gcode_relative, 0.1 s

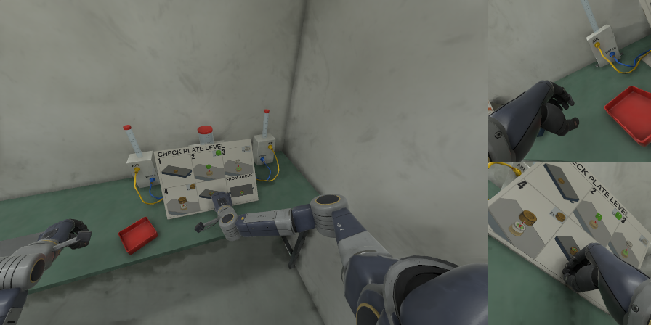R 638 -61 33, 50 2 -86, 86 3 50, 0, tips 14 41 123, 22 50 124, 4 49 125, -13 51 121, -27 53 110. L 563 388 122, 34 0 -94, -90 -28 -33, 26, tips 15 -26 125, 21 -67 125, 4 -67 125, -13 -68 121, -27 -69 109. Base. Camera 115 -25 664, 76 -24 -61, -30 -95 0

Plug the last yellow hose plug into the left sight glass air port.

T1 G91 G1 X2.8 Y-0.2 Z0.0
